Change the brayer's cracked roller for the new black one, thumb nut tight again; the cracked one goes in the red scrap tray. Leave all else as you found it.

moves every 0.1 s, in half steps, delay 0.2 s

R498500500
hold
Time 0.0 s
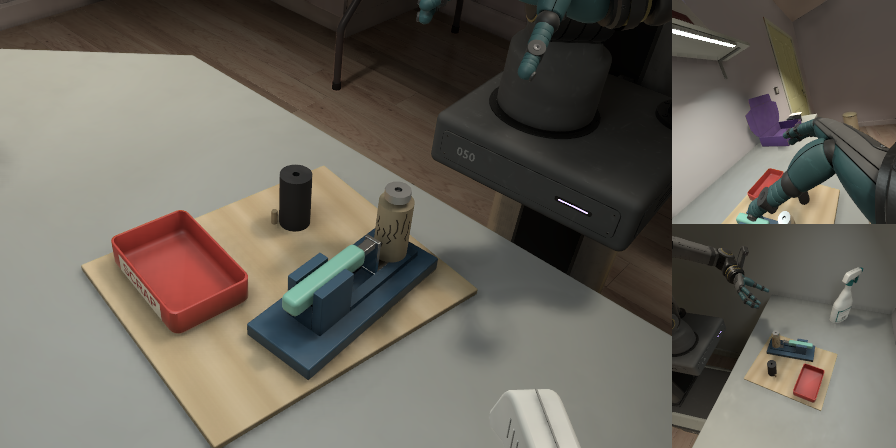C540 R531568384433540437427484567080t513490603i520589604m505590605e578526469

Ri501500500
Rm501500500
Ri502500500m502500500
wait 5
R498498498
R495492491498496502500
R491482480493490507500
R485468465488480512500
R481454451485472518500
R481440438482462524500
R485430427483452530500e509500509
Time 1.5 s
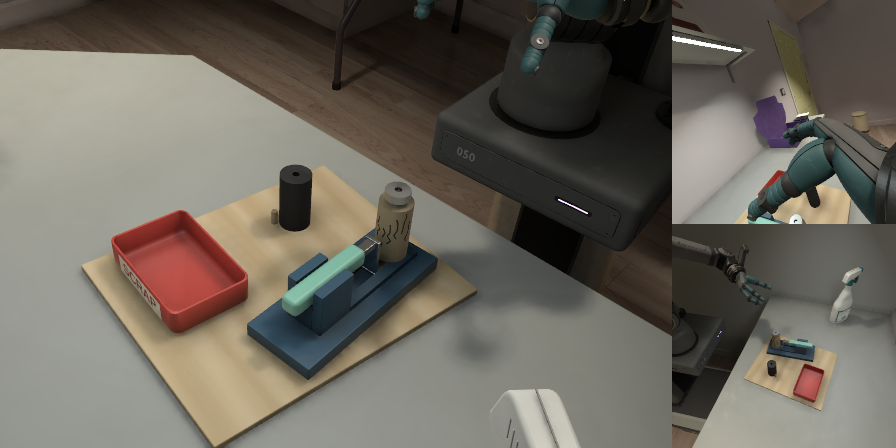C540 R530564379437533430423483561080t513490603i520589604m505590605e578526469

R492424420487444534500e511500510
R503426417494438538500e513502510
R515436419504432539500e513502510
R524452427516430539500e514502512
R528476438530432539500e517502511
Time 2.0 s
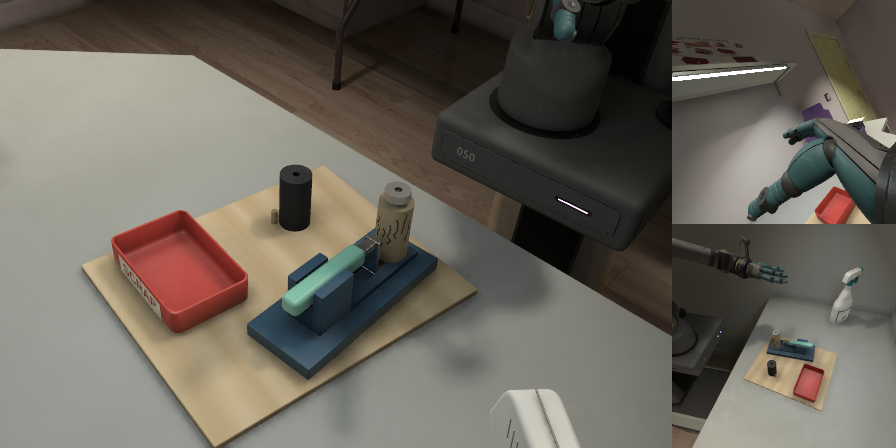C540 R529550364459516410411470535080t513490603i520589604m505590605e579526470

R524508453545436537500e517502511
R515542468561444534500e517502507
R503580482581452527500e510500498
R488608496594462519500e502498488
R475622514602474510500
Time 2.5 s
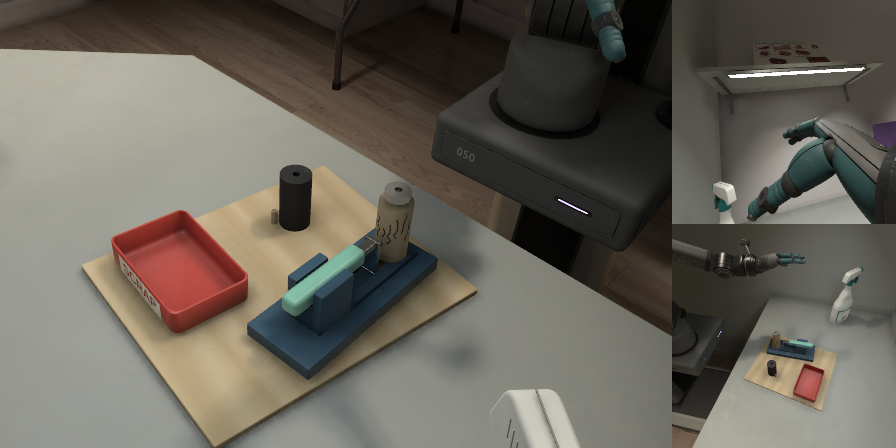C540 R535551352497541409419445478080t513490603i520589604m505590605e583526472

R462620535600484506500
R453608555597492503500
R448594571591498502500e481498477
R445576582583504503500
R446558585574508504500
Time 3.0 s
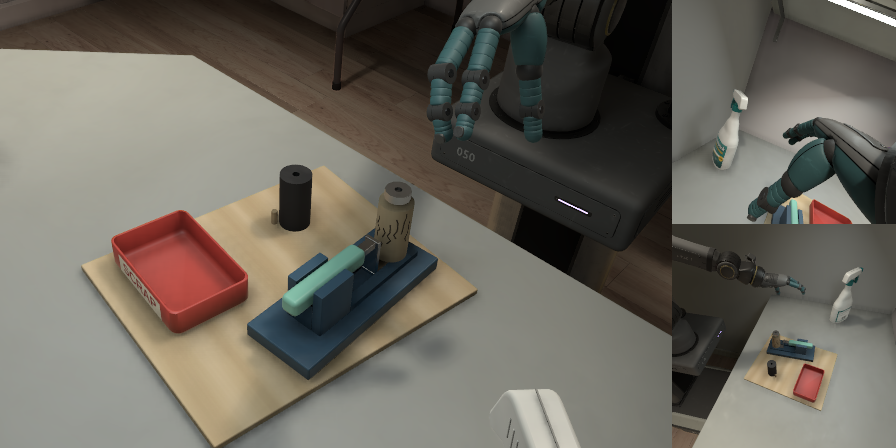C540 R529576360503589454427471438080t513490603i520589604m505590605e581526467

R449542581562510504500
R459528568550508502500
R469518554536508502500
R481508533524506502500
R489504519
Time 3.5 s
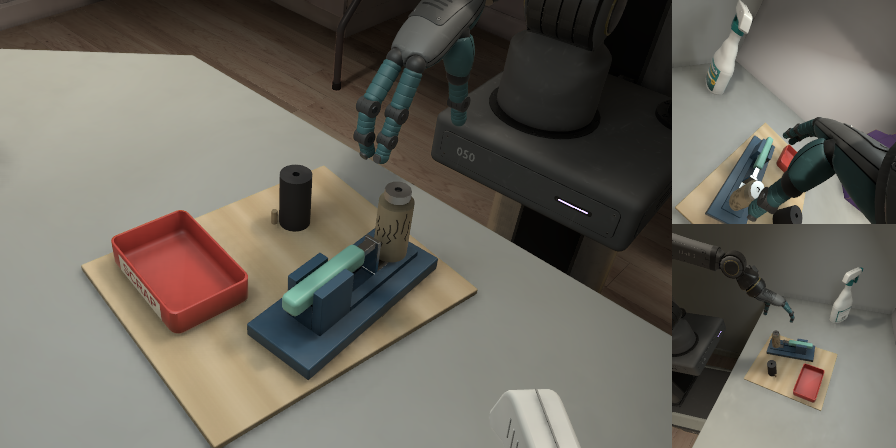C540 R520585377500600494424497435080t513490603i520589604m505590605e579526464

hold
hold
hold
Ri500499500
R498502500500512500500t500506501i500491501m500494500
R498504500500524500500t500511501i500486501m500488500
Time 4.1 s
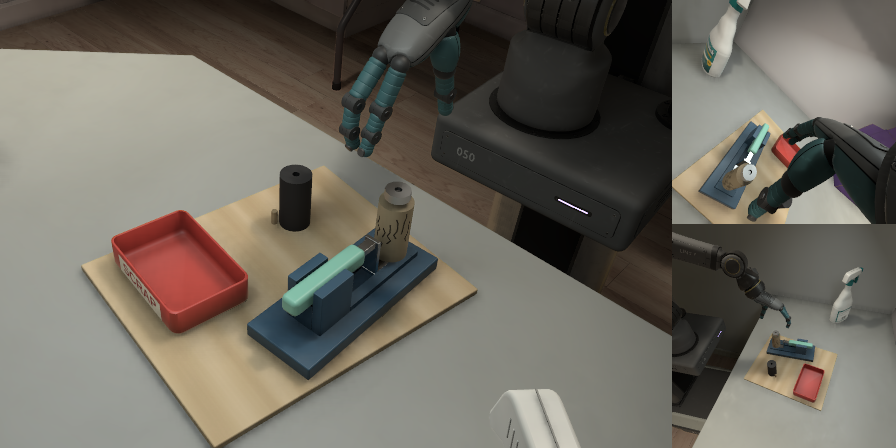C540 R518586379500600500423500437080t513490603i520588604m505590605e578526463

R500508500500536500500t500512501i500486501m500488500
R500508500500544500500t500512500i500488500m500488500
R500508500500548500500t500511500i500489500m500488500
R498508500500550500500t500511500i500497500m500488500
R498508500500550500500t500505500i500496500m500495500
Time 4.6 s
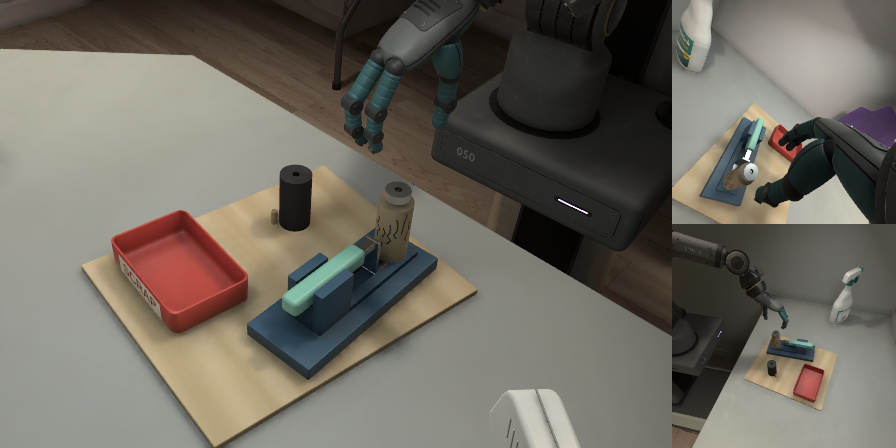C540 R519587379500600500410500456052t513506605i520569606m505572605e578526461

R498510498498548500500t500504500m500496500
R498510500500548500500
R498510500500548500500t501513498i500493499m500492498
R498510500500550500500t500501500i500498500m500499500
R498508500500550500500t500499500i500501500
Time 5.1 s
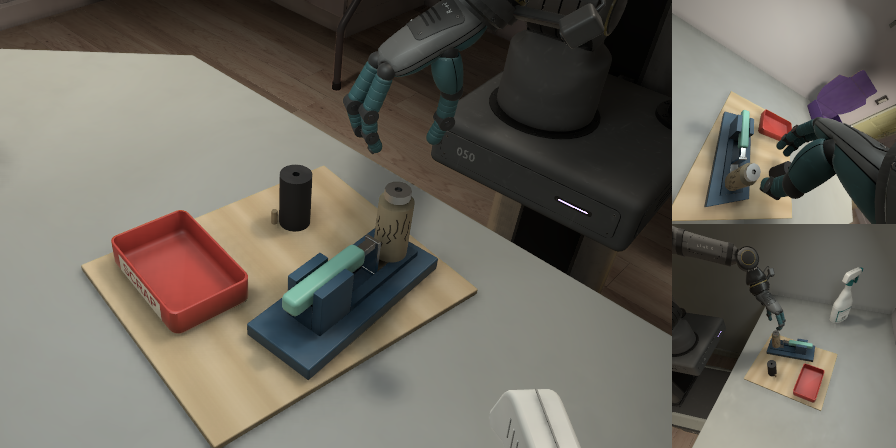C540 R519589379500600500401500489036t513515604i520564605m505563605e574526456

R500508500500550500500m500503501
R500510500500548500500
R498510500500548500500m500501500
R498510500500548500500
R498510500500548500500
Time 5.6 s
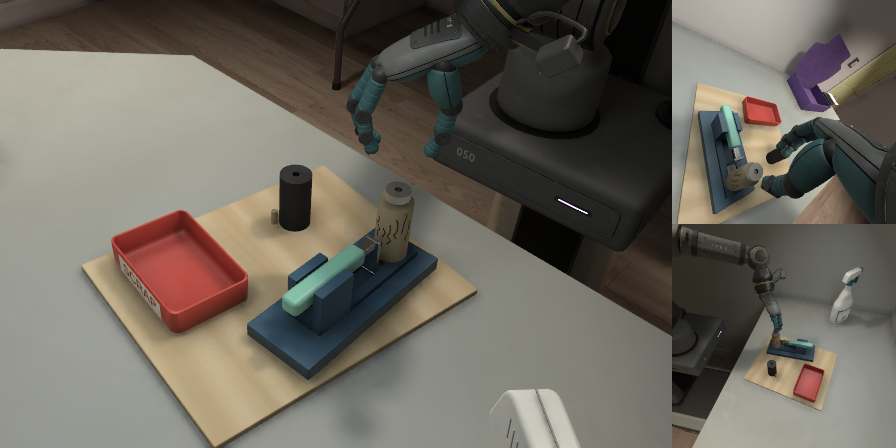C540 R519591379500600500402500520037t513514604i520564605m505564605e571528450

R498510500500550500500
R500508500500550500500
R500508500500550500500
R500508502500548500500
R498510502500548500500
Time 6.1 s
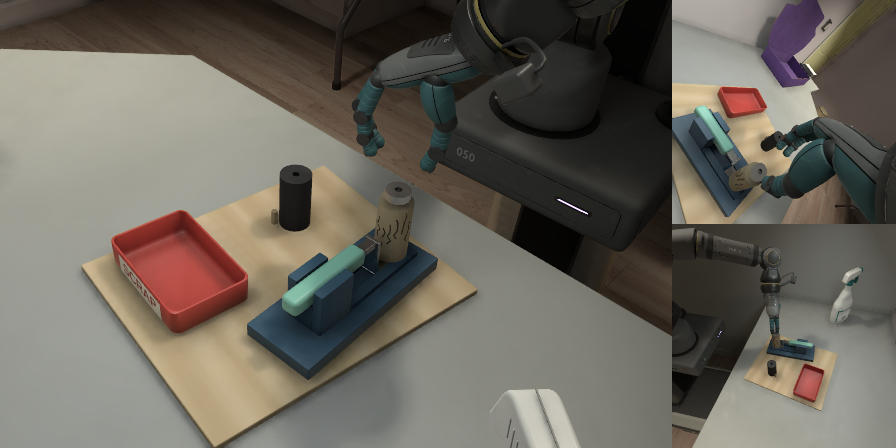C540 R519593379500600500415500552038t513514604i520564605m505565605e567531442

R498510500500546500500
R498508500500540500500
R498506500500528500500
hold
R500500502
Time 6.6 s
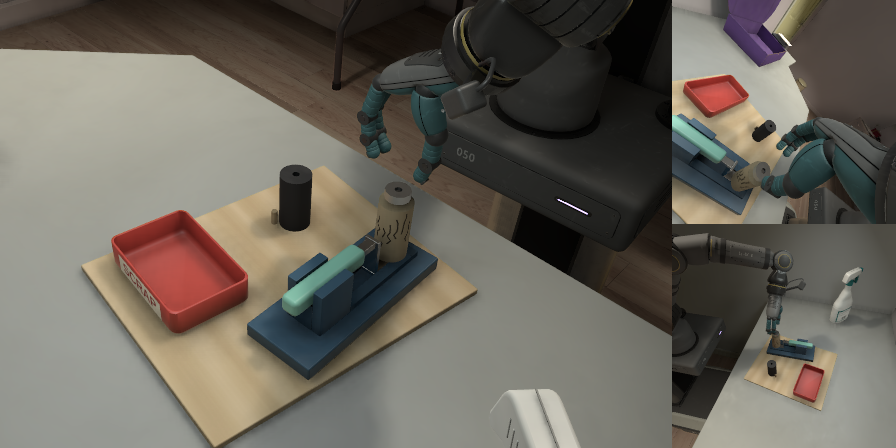C540 R519595379500600500437500577038t513514604i520564605m505565605e563535434

hold
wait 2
R500508500t500501500i500499500m500499500
R500516498
R502528498
R502536498t500503500i500497500m500497500
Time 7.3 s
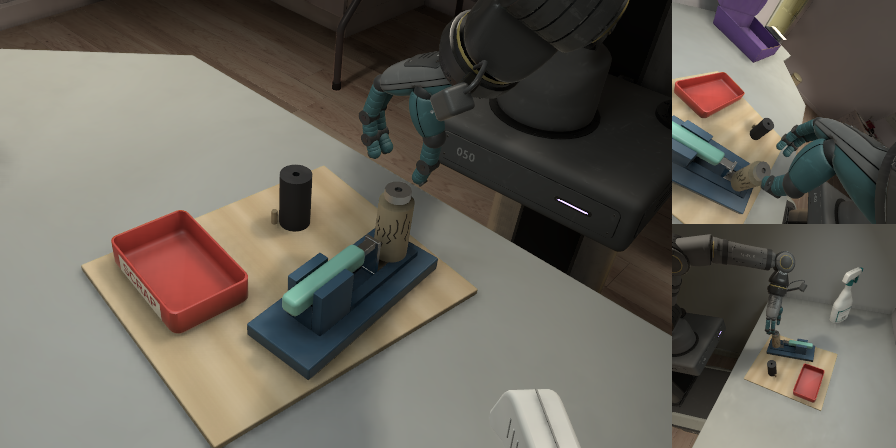C540 R519595379500600499438500579038t513514604i520564605m505565605e563535433

R502534498500498500500i500498500m500498500
R500530498t501512498i500494499m500494498
Rt500503500i500497500m500497500
R498510500t500509498i500495499m500495499
Rt501517495i499490498m500491498
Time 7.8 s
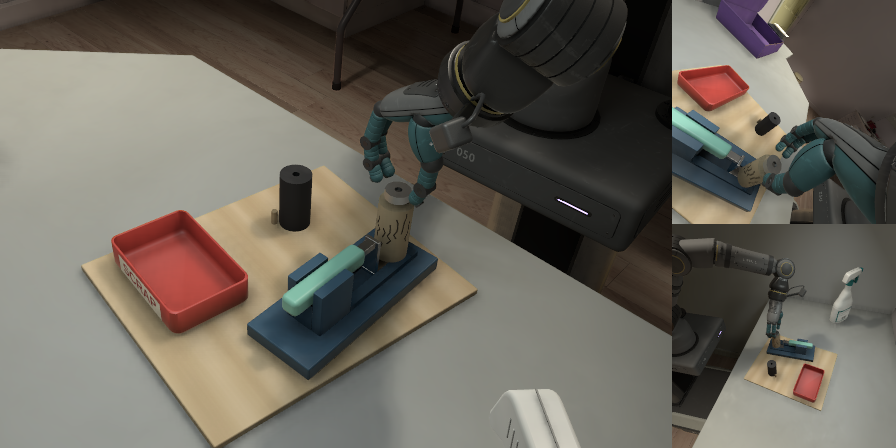C540 R519601379500600500438500578029t513519604i520561605m505561605e563536432

Rt499499501i500499501m500499501
Rt500498501i500501501m500500501
Rt501510497i499496498m500495498
Rt502522491i499489496m500490495
Rt502524490i499488496m499488495
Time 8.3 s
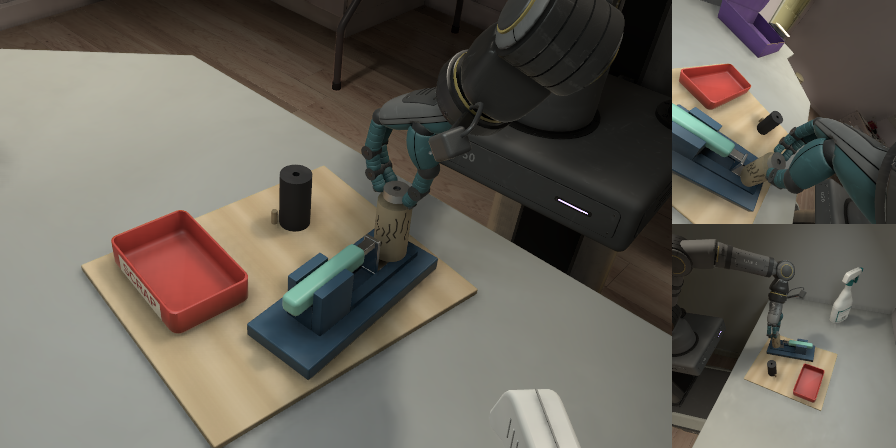C540 R519602378500600500438500578020t513524604i520557606m505557605e562536432

Rt502524490i499487496m499487495
hold
hold
Rt502524490
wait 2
R500498502500480500500
R500498502500458500500
R500498502500426500500
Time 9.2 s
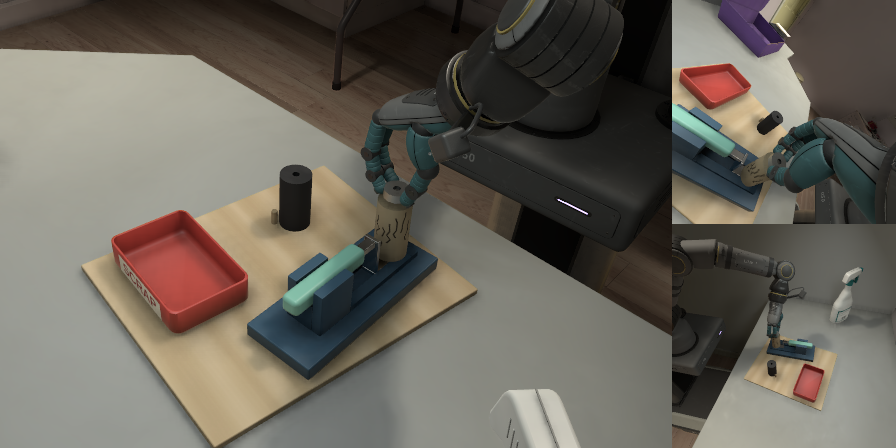C540 R519603378500600500436500577015t514527603i521554604m505555604e563536432

R498500500500406500500
R498500500500404500500
R500500500500418500500t496524489m500491496
R500498500500446500500
Rt490523489i498486495m501494497
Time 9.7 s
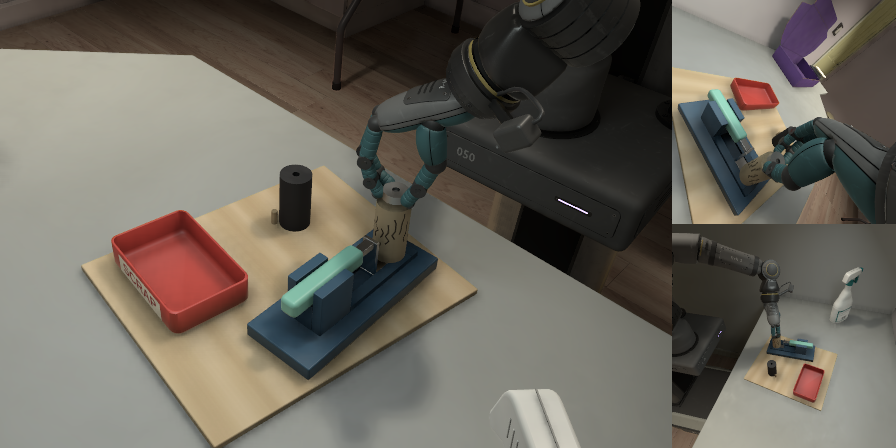C540 R519603379500600499407500537013t522527603i520555605m504551603e567531441

hold
Rt488523490
hold
hold
hold
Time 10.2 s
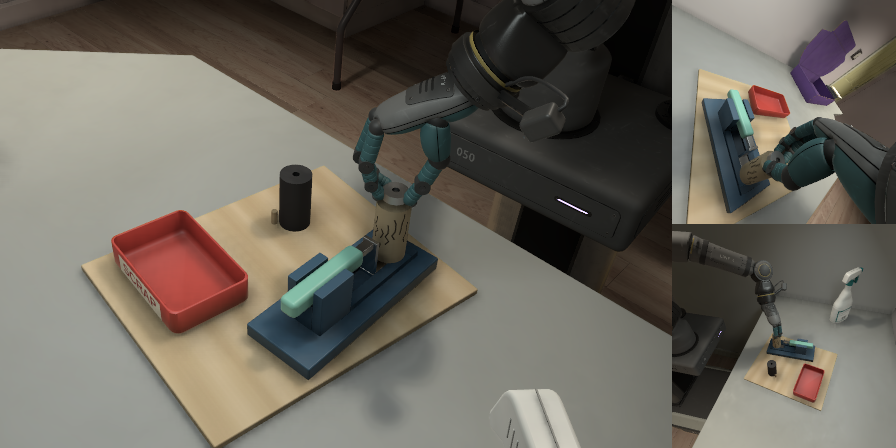C540 R519602379500600500402500520014t520528603i520555605m505553604e569529446

R500500502500480500500t495522490i498487496m499487495
R499500504500462500500
R499500506502446500500t501522491i498489497m499485494
R499500506502444500500
R499500506502458500500t504522491
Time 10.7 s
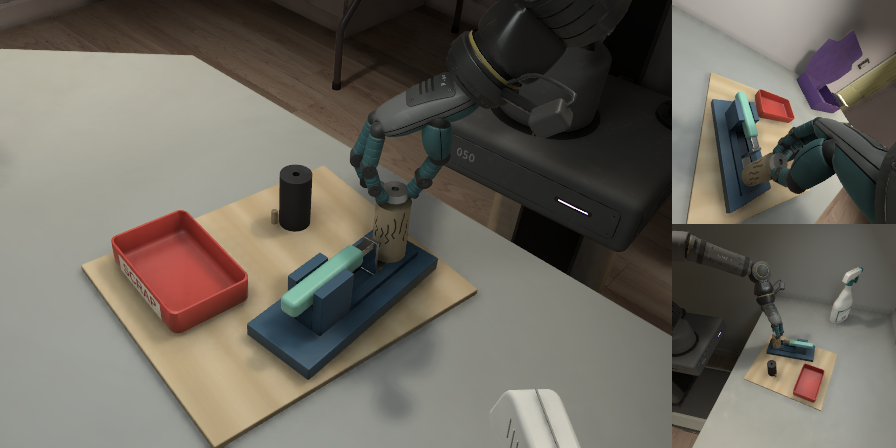C540 R519602378500600499400500508014t508528603i521553604m506557605e570528448

R499500504500476500500
hold
hold
Rt505523490
R497500504500500498500
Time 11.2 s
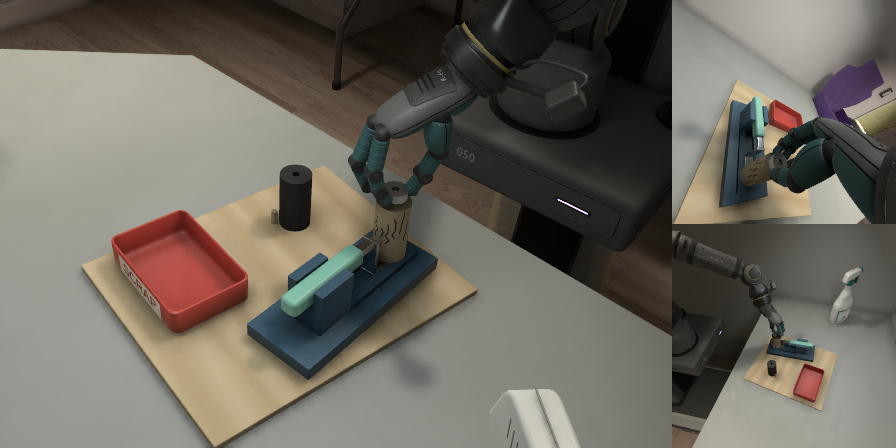C540 R519602378500600499401499485015t509528603i521553605m506557605e573527453

hold
hold
hold
R497500504500480500500t505520492i497491497m498486494
R497500504500456500500t505518493i498492497m498487495
R499500504502428498500t505517494i498493498m499488496
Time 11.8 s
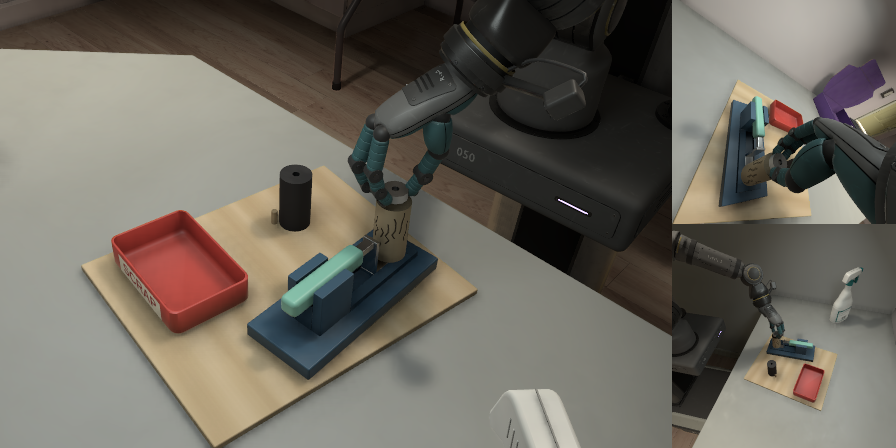C540 R519602378500600500401500485015t510527603i521553605m506557605e573527453

R499502504502410498500t504516494m500490496
R500502502500402498500t501515495i498493498
R498500502498404500500t499514495m500492497
R496500501498408502500
R496500501498408502500m500493497
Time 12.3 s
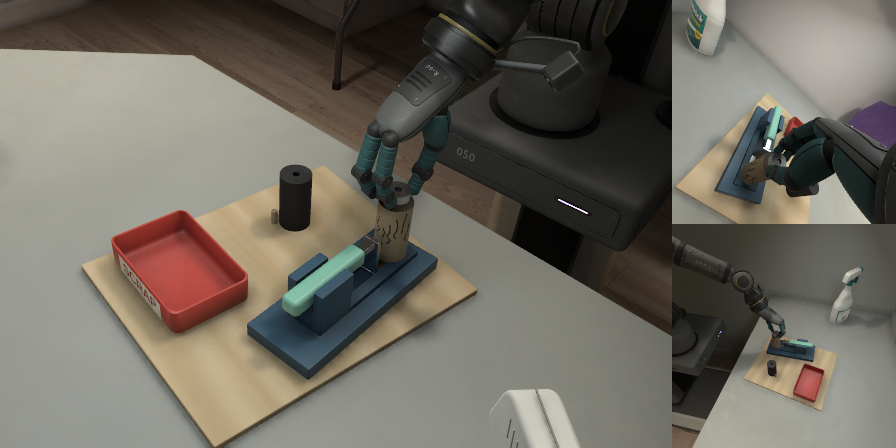C540 R520602379501600501418502443015t515527604i520554605m505555604e575526458

R496502499500404502500
R496500499498398500500t498513496i500493498
R496500497498388500500m500493498
R496500497498376498500
R498500498498366500500
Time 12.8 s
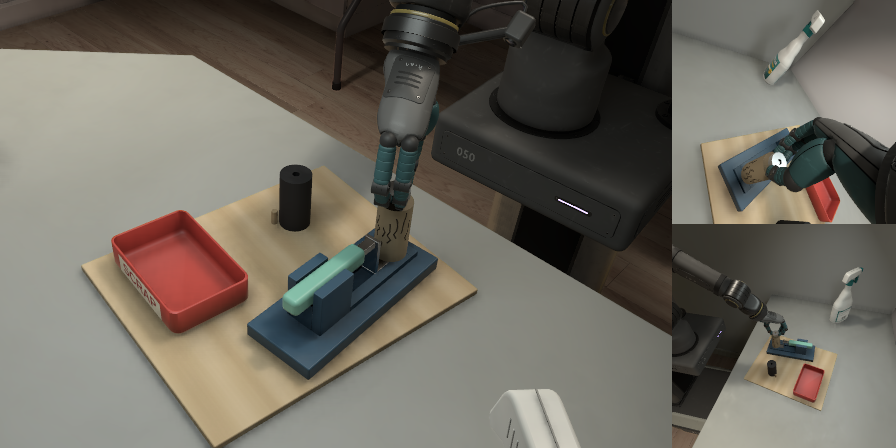C540 R519602379500600502477502403016t514526604i520554605m505555604e571526457

R498500498498362498500
R498500500498360498500
R498502500498362498500
R498502502500376498500
R498502502500398498500t499513496i499495499m500494498
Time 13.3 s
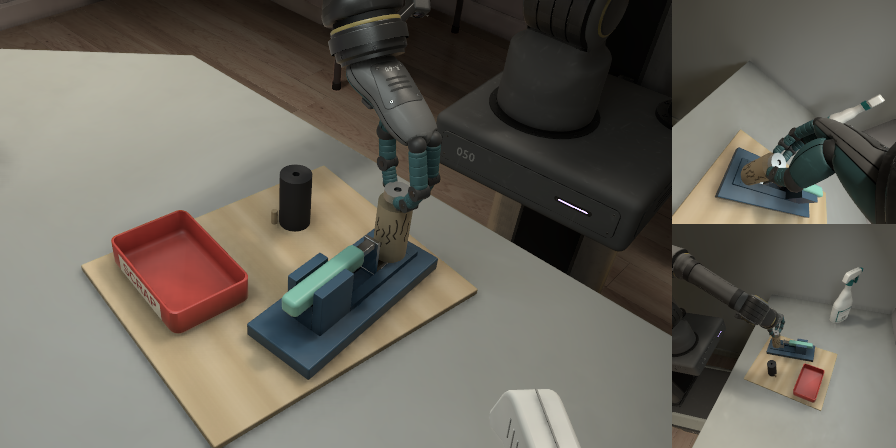C540 R519602378499600501555501417016t514526604i520554605m505555605e559531446

R498500502502430498500t500506498i499498499m500497499
Rt500499500i500501500m500501500
R500502502t500499500
Rt500499500i500502500m500502500
Rt500498500i500502500m500502500
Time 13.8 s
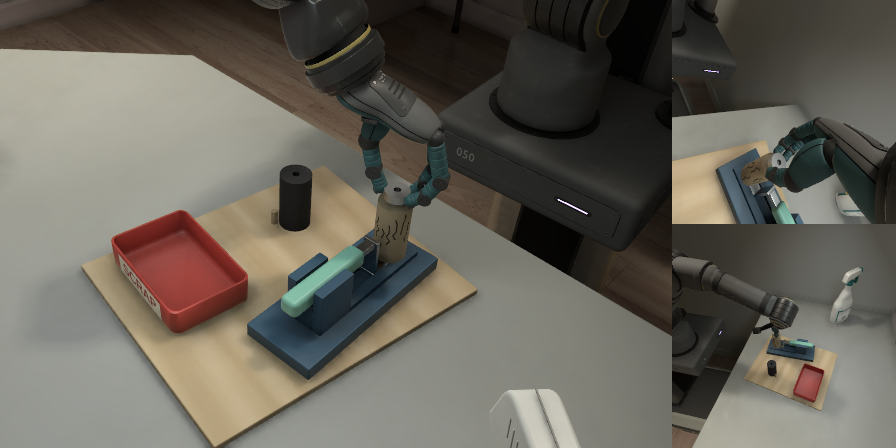C540 R519602378500600500595500469018t514524604i520555605m505555605e548540436

Rt500496500i500504500m500504500
Rt499492500i500506500m500506500
Rt499494500
hold
Ri500502500
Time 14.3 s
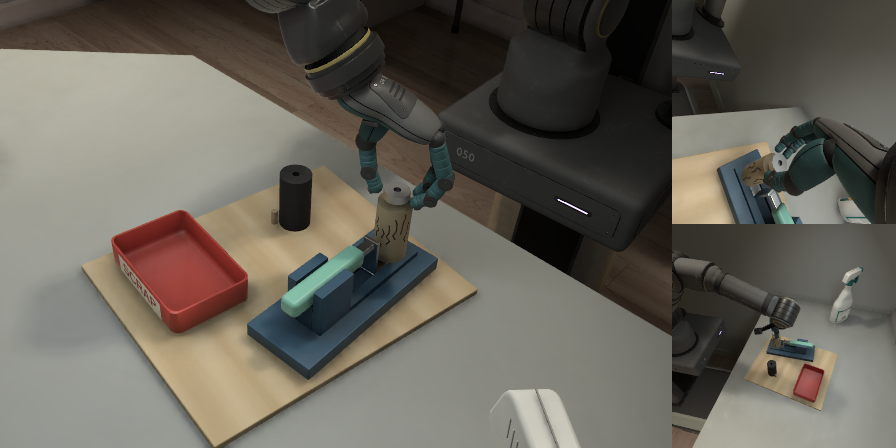C540 R519603379500600501595501470031t513517604i520561605m505562605e548540436

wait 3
R500498500500522500500
R500498500500550500500
R500498500500588500500
R500498500498618500500
R498498502498636500500
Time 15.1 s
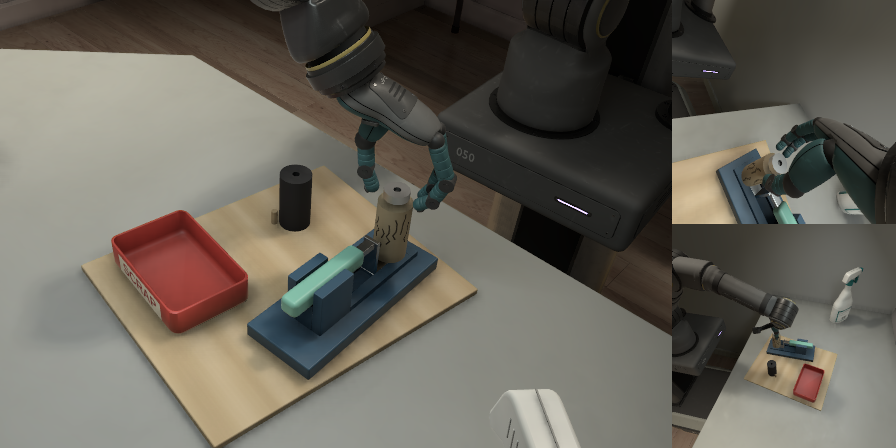C540 R519603378500600501592501461034t513516604i520563605m505563605e550539437

R498498502498644500500
R498498502500648500500
R500500502500646500500
R498498502500632500500
R498498500498614502500
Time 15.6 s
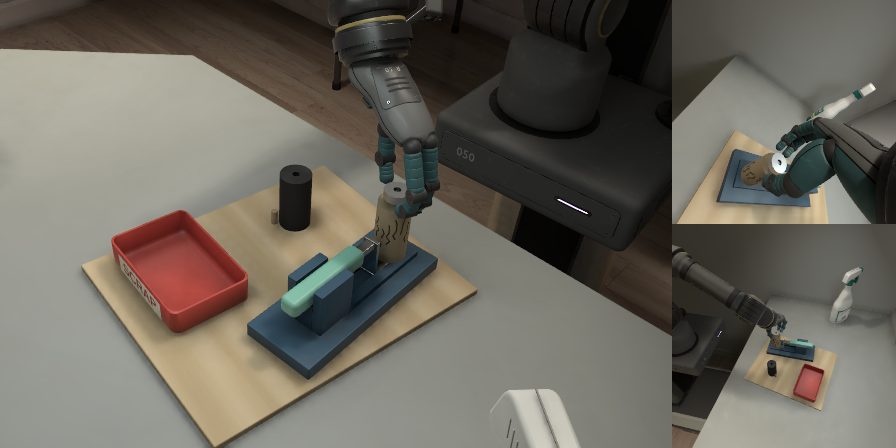C540 R519603378500600501527501404034t513516604i520563605m505563605e564529451

R498496498498598502500
R498498498498592502500
R499496496498588502500
R499496496498588502500
R498498498498594502500
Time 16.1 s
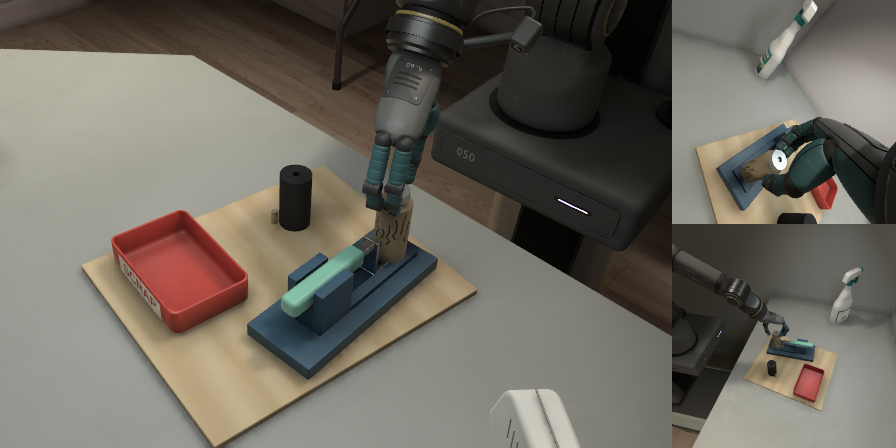C540 R519603379501600502444502417034t513516604i520563605m505563605e575526459

R496498499498612502500
R494496499497628504500
R492496497499642504500
R494496499499648504500
R496498499499650504500
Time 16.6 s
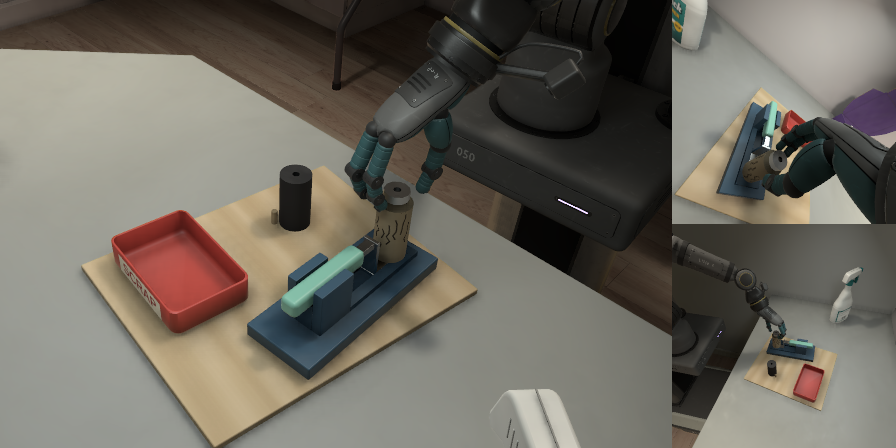C540 R519603379502600501403502476034t513516604i520563605m505563605e572527452

R498498500499642504500t500503500i500497500m500497500
R500500500502622502500t500509500i500491500m500491500
R500500502502594500500t500502500i500499500m500499500
R500500502502556500500i500500501m500500501
R500500502500520500500t500502500i500497500m500496500
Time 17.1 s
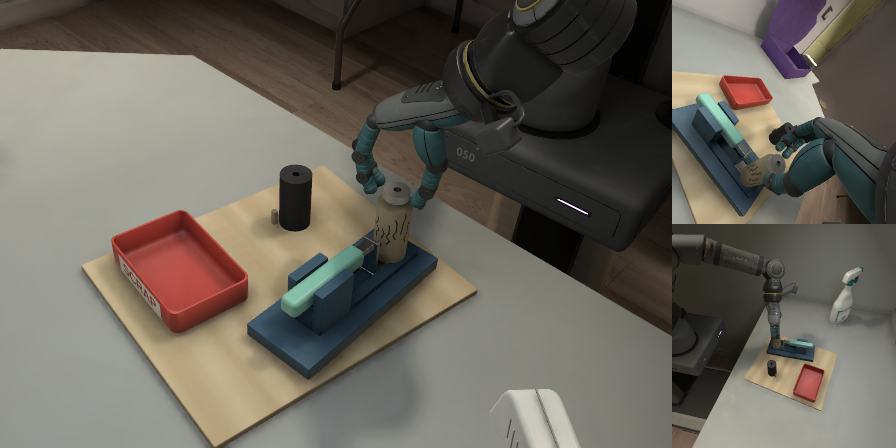C540 R519602378500600499420501560028t513519604i520560605m505559605e565533437

R500498502500482500500m500495500
R500500502500446500500i500494500m500494500
R498498502500408500500t499504500
R498498502500378500500t500503499i500499499m500499499
R498498500500360500500t500508498i499497498m500498498
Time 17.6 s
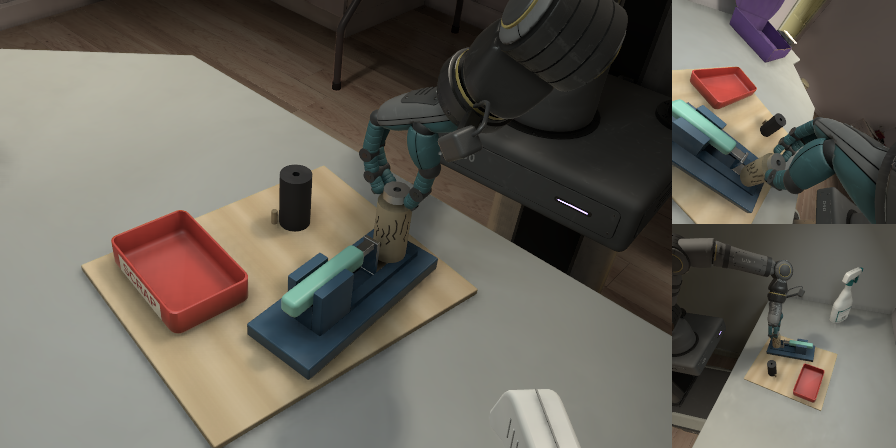C540 R519602378500600499425500566020t513522604i520555606m505554606e565533436

R500500500500354500500t500512496i499495498m500495497
R500500500500354500500t500514496i499493498m500494498
R502498500500360500500t500515496i499492498m500493498
R500498502500376502500
R498498500498392502500m499493497
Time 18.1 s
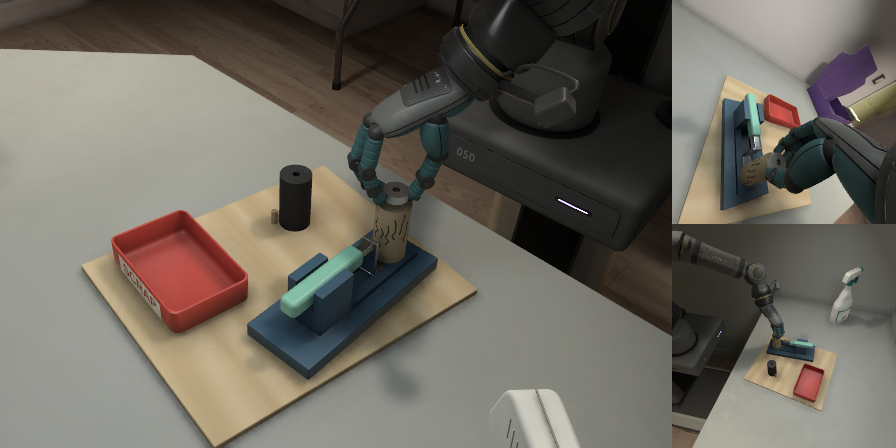C540 R519603378502600500403502477017t514525604i520554605m506553605e574526455

R496498499498404502500
R494498499498410502500
R494498499500410502500
R496498499498410502500
R496498497498400500500
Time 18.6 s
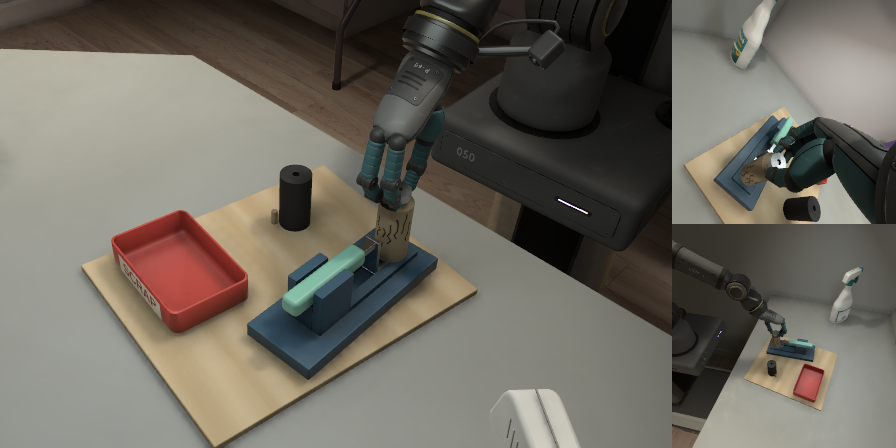C540 R519602379501600501443502418016t514525604i520554605m504553604e574526459

R499498496498382500500
R499498496498366500500
R499498496496354499500
R498498498496350497500
R498498498498348498500
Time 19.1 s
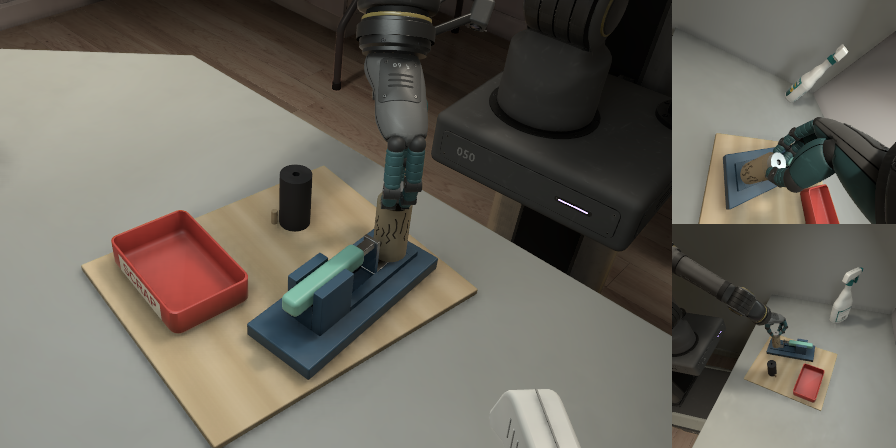C540 R519602378500600502506502400016t514525604i520554605m504553604e568527453

R498498502500360498500
R500500502500382498500
R498500502500414498500t499508498i499496499m500497499
R500500502500450500500t500501500i500499500m500499500
Rt500499500i500501500m500501500
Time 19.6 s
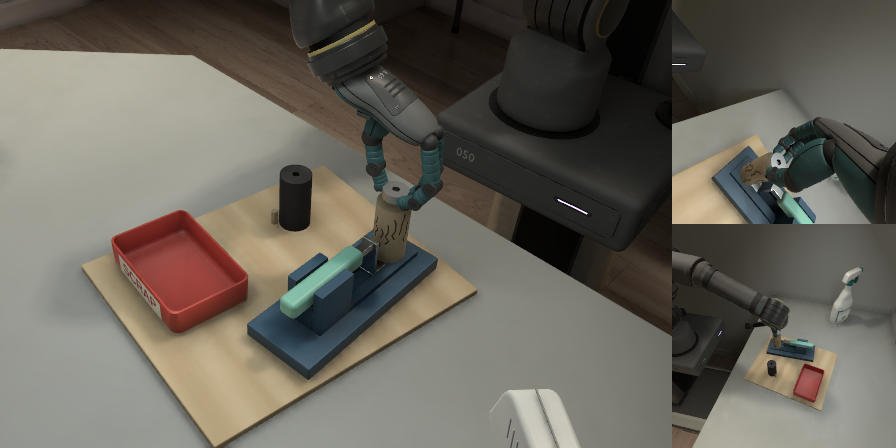C540 R518602378500600500590500455016t514525604i520554605m504553604e549539437

R500498502500492500500t500499500i500501500m500502500
Rt500499500i500502500m500502500
Rt500498500i500503500m500503500
Rt499494500i500506500m500508500
R500500500t499494500m501508500
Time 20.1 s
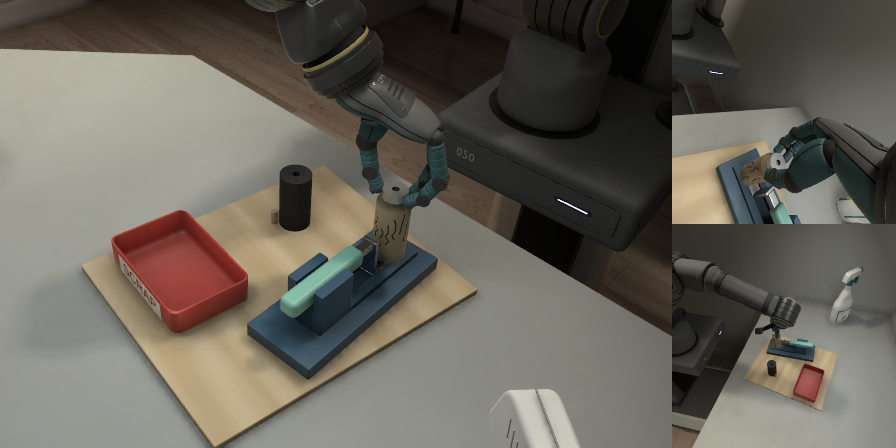C540 R518602378500600500595500470021t514522604i520556605m504555605e548541436

Rm501505500
Rt499498500
Rt499499500
hold
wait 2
R498498500500524500500
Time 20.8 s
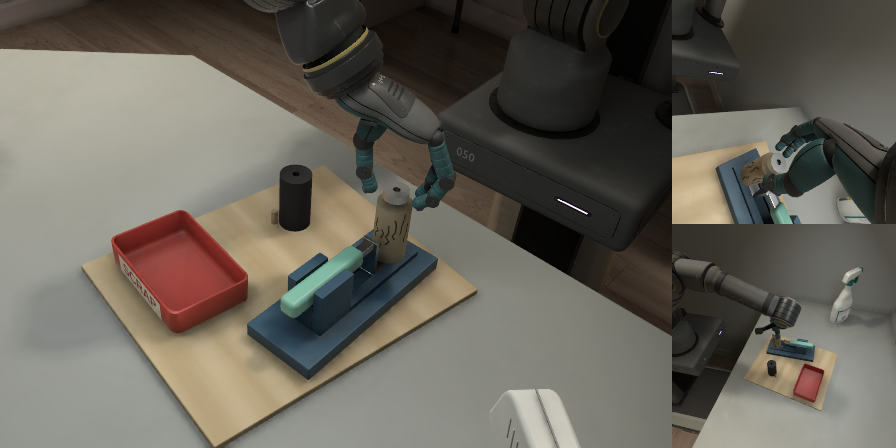C540 R518602378500600500595500470033t513516604i520562605m505563605e548541436

R500498500500550500500
R500498502500588500500
R500498502500616500500
R500500502500636500500
R500500502500646500500
R500500502500648500500
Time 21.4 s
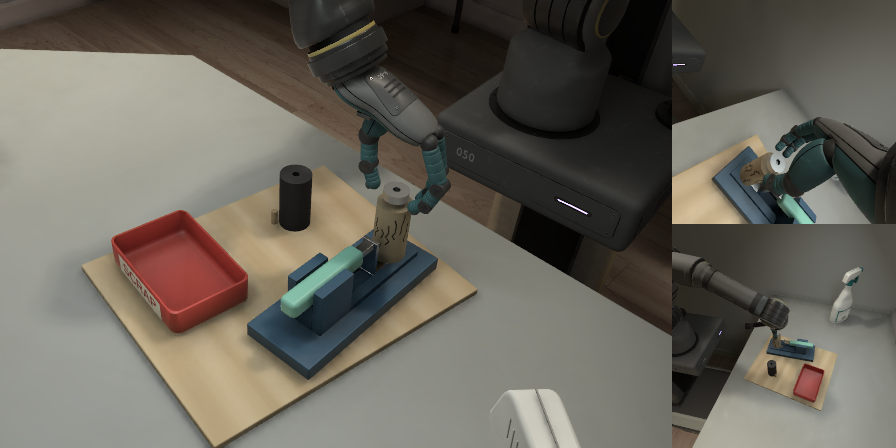C540 R518602378500600501577501436033t513516604i520562605m505563605e553535442

R498498502498646500500
R498498502498630502500
R498498502498614502500
R498498500498600502500
R498498498498592502500
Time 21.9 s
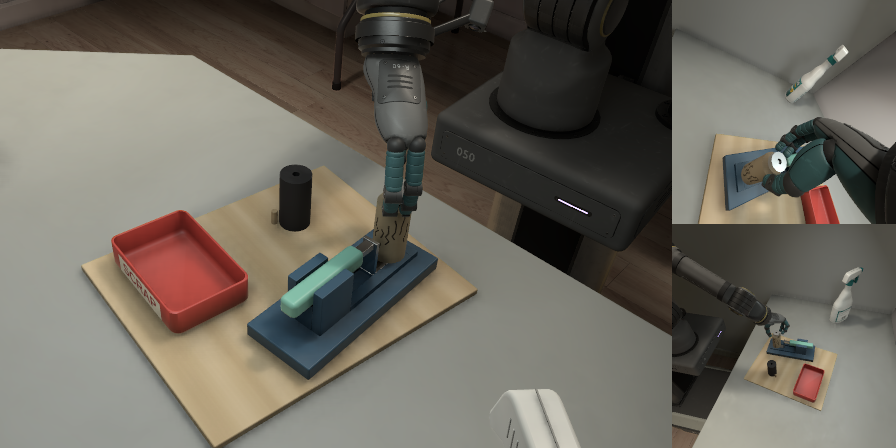C540 R519602378501600502488502401033t513516604i520562605m505563605e570527456

R501496496498588502500
R499496496498588502500
R498496498498596502500
R494498499498612502500
R494496499497628504500
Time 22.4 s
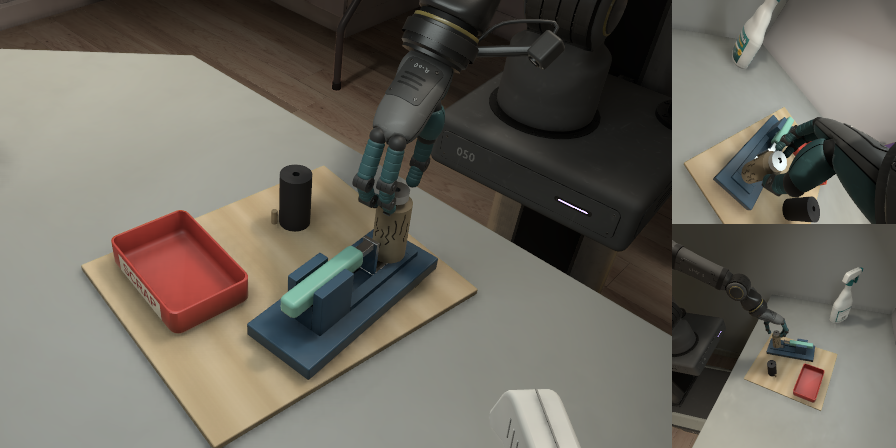C540 R519602378501600501430502429033t513516604i520562605m505563605e575526459

R494496499499640504500
R494496499499648504500
R496498499499650504500
R500500500500644502500t500504500i500496500m500497500
R502500500502622502500t500505500i500495500m500491500
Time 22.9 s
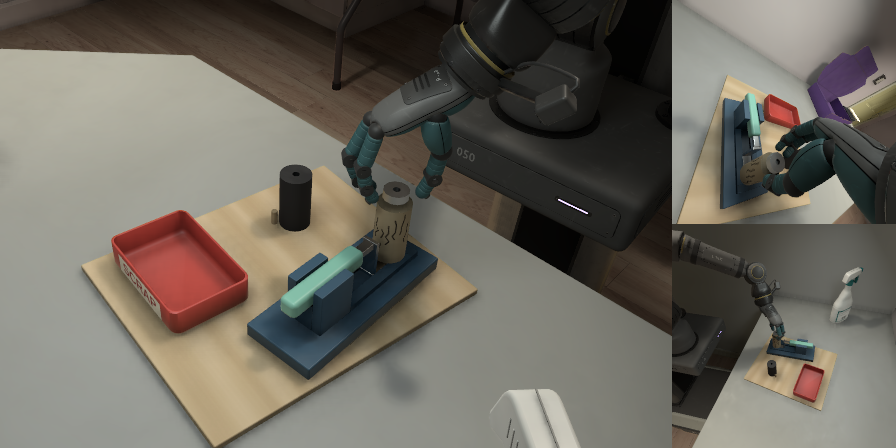C540 R519602378501600500401501517033t513516604i520562605m505563605e568530444

R502500502502592500500t500505500i500495500m500490500
R500500502502556500500t500504500i499495500m500496500
R500500502500520500500t500504500i500495500m500497500
R498500502500482500500t500504500i500496500m500500501
R498500502500446500500t500501500i500499500m500499500
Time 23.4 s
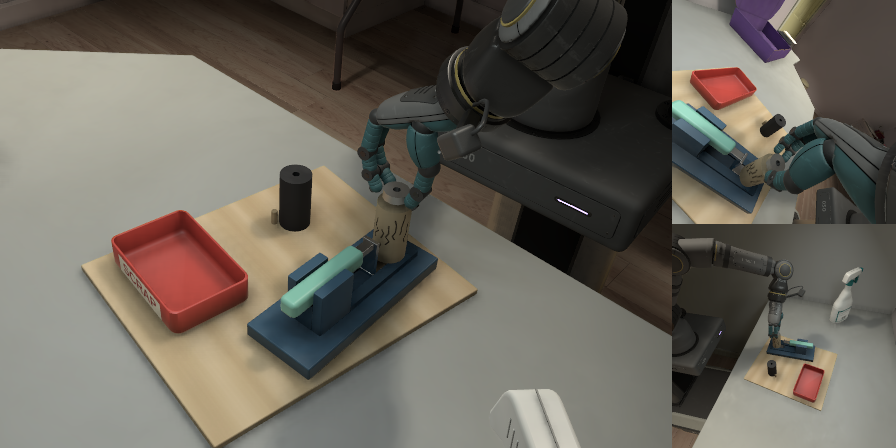C540 R519602378500600500435500576021t513521605i520556605m505554605e563536432

R498500502500408500500t501508498i499497499m500496498
R498500502500378500500t501515496i499494498m500493497
R500500500500360500500t501517494i499492497m500492496
R500498500500354500500t500517494i499491497m499491497
R502498500500354500500
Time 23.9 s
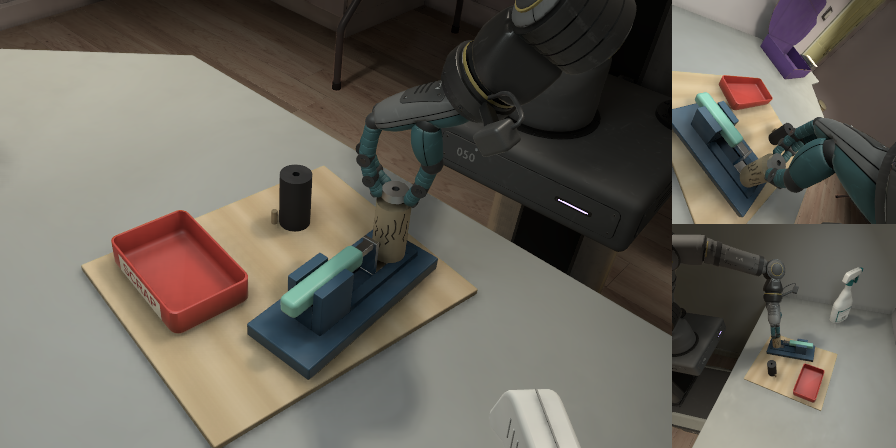C540 R518602378501600499411501546017t514524604i520553605m505554605e567531440

R502500500500360500500t500516495
R500498502500376502500
R498498502498392502500
R496498501498406502500
R494498499498410500500
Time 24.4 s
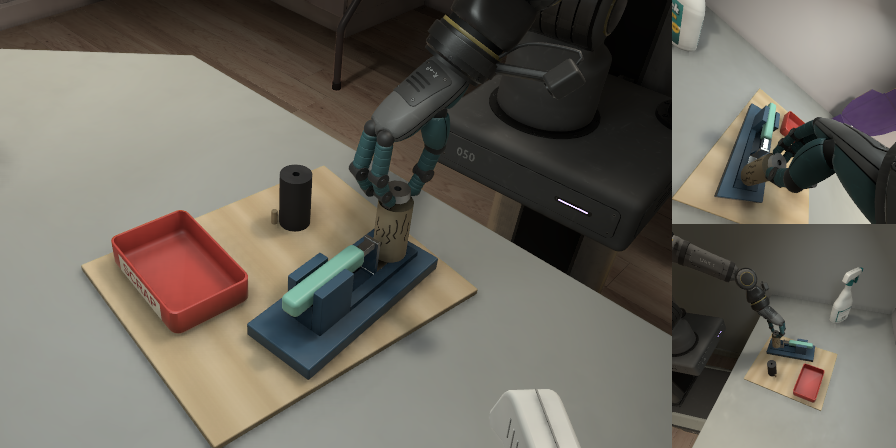C540 R519602378502600501413502451016t514525604i520553605m504553605e575526457

R494498499498412500500
R496498497498410500500
R496498497498400502500
R497498495498382500500
R497498495498364500500t498517495
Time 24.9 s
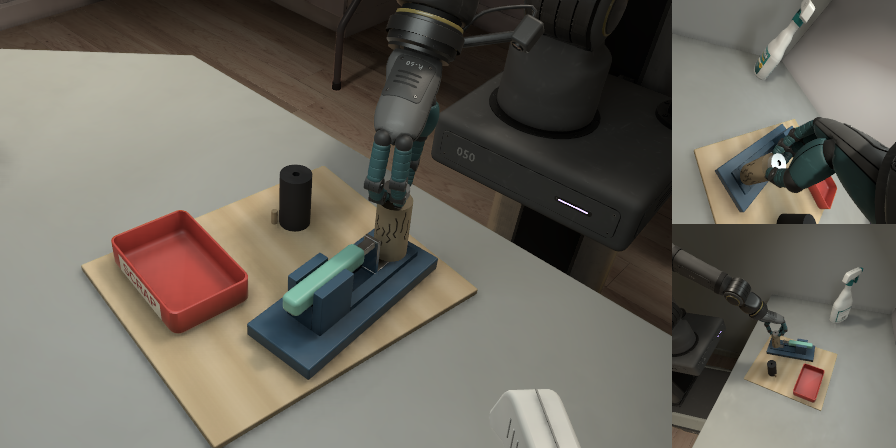C540 R519602379501600501459502409016t514524604i520552605m504553605e573526459

R497498495498354500500
R498498498498350498500
R498498500498348498500
R498500502498360498500t499516495i499494498m501492497
R498500502500382498500t499515495
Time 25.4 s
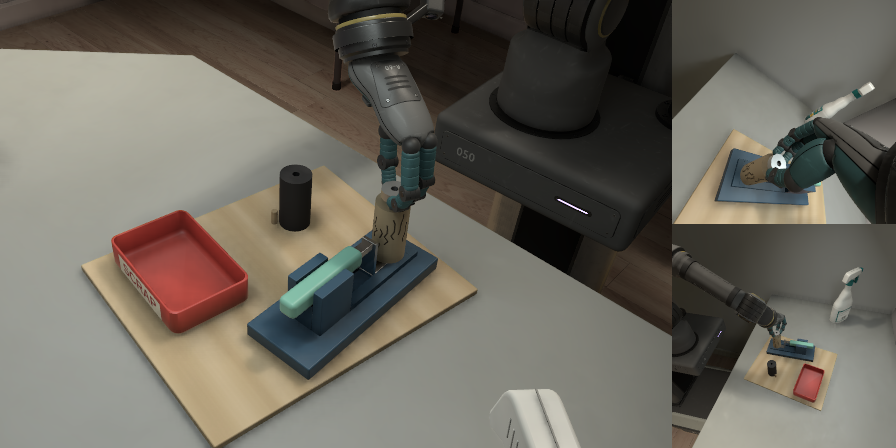C540 R519602378499600501545501411016t513524604i520552605m504553605e561530448

R497500504500414498500t500509498i499497499m500496498
R500500502502450498500t500501500i500499500m499499500
Rt500499500i500501500m499500500
R500500502500492500500t500499500i500501500m499501500
Rt500499500i500502500m500502500
